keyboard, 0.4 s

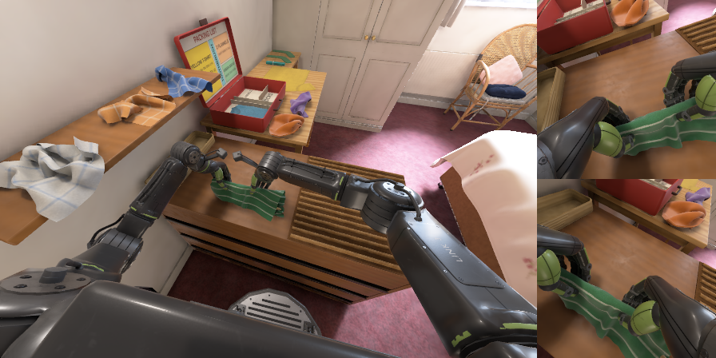R -61 567 416, -36 91 -21, 14 28 95, 7, tips 15 37 123, 21 59 124, 4 60 125, -12 65 121, -27 58 109. L -166 564 436, 25 92 -31, -14 -28 -95, 8, tips 15 -37 123, 21 -59 124, 4 -61 125, -12 -66 121, -28 -60 109. Base. Head 12 50. Camera 1314, 0 77 64, 100 0 0

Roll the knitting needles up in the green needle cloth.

R> a11 w14 i4 q7 x1 middle 0 -1 0 little 0 -1 0 L> a12 r1 w1 i4 q7
